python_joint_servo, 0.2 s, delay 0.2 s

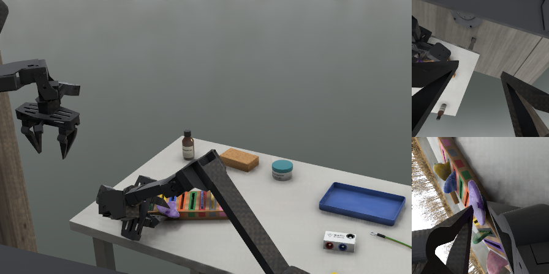R joints 72 43 77 -61 73 25, 380 -36 35, 81 -24 -54, -52 15 -84, 22. L joints 55 0 89 -4 92 54, 275 186 223, 5 5 -100, 2 100 5, 66. Camera -889 -720 941, 82 36 -44, 38 -92 -5
right.servo_j([1.259, 0.756, 1.347, -1.073, 1.278, 0.440])
right.gripper.move(0.022)
left.servo_j([0.962, -0.001, 1.553, -0.066, 1.606, 0.934])
left.gripper.move(0.066)

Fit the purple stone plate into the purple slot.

right.servo_j([1.259, 0.756, 1.347, -1.094, 1.283, 0.442])
right.gripper.move(0.000)
